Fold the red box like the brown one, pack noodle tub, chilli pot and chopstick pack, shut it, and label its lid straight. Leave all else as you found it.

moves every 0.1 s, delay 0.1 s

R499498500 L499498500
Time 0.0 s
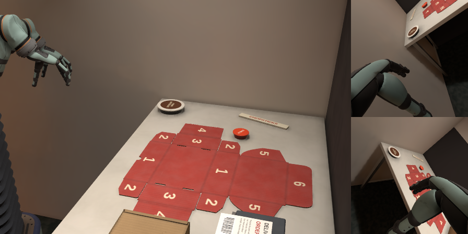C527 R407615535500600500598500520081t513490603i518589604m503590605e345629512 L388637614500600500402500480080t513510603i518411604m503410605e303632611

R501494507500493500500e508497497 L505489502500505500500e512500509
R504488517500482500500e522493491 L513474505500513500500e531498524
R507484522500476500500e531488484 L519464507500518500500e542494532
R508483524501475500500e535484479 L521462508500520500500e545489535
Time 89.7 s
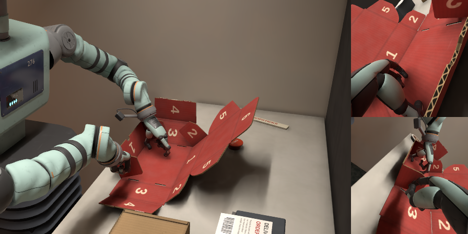C527 R470659470500600501539499592000t527565579i524590603m505534554e428603385 L490668518501600499424502564036t513495594i513428595m505463562e449629604

R509501522498486500500i500504499 Li500500501
R504504525500488500500
R498508525500490500500i501503499
R496508518500493500500i501503499 Lt504495503
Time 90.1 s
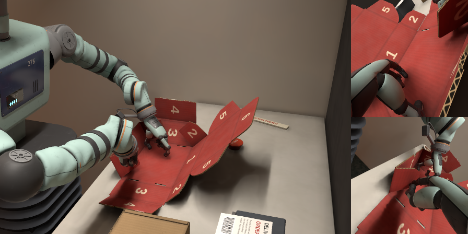C527 R472660479500600500522500597000t527565579i524593602m505534554e436604394 L490668518501600499424502564036t513494594i513428595m505463562e449629604

R498503508500497500500
R501497495500502500500i501502499
R504492481500508500500i501501499
R502491473500512500500 Li499499501
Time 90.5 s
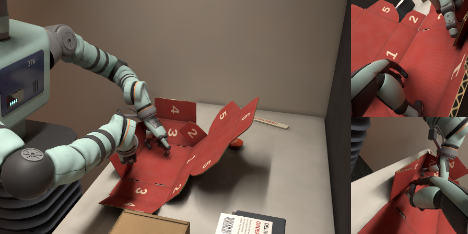C527 R472660478500600500523500597000t527565579i525596601m505534554e435604393 L490668518501600499424502564036t513494594i513427595m505463562e449629604

R497493474501514500500i500499500
R492497479502514500500i500498501
R490501484502514499500i500496501
R488502486502514499500
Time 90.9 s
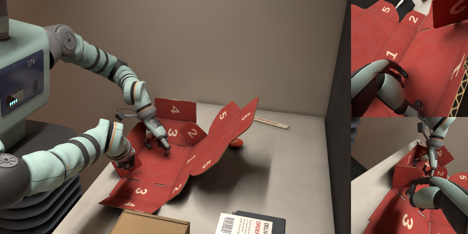C527 R468659469501600502544498590000t527565579i525594601m505534554e426603383 L490668518501600499424502564036t513494594i513427595m505463562e449629604

R487502483502514499500
R495502478502511499500
R511501474503506499500
R523501472503502498500 Li499499500
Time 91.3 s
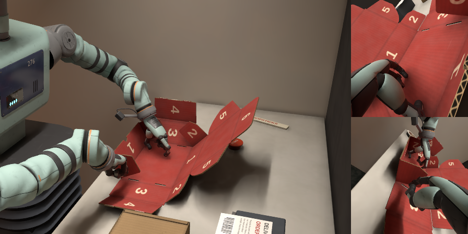C527 R467660459504600506558493581000t527565579i525592602m505534554e416603376 L490668518501600499424502564036t513494594i513427596m505463562e449629604

R528502472503501498500 Lt505496503
R529501473503501498500
R529501475502502498500
R530501476502501498500 Li499499501
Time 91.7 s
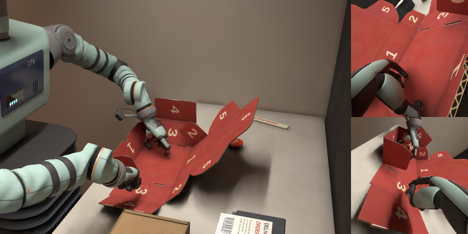C527 R479661447507599510559488580000t527565579i525592602m505534554e414600374 L490668518501600499424501564036t513494594i512427595m505463562e449629604

R531501476501499499500
R533502480500498500500
R534503486499498500500 Li500499501
R535507492
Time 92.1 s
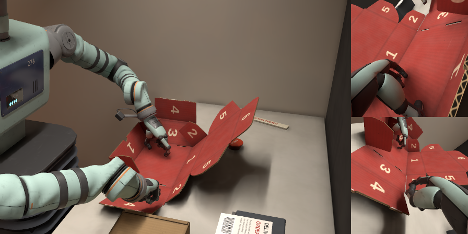C527 R491662438507599512557486581000t527565579i525592602m505534554e418603378 L490668518501600499424501565036t513494594i512427595m505463562e449629604

R536512497
R528511500
R513505502
R503501501
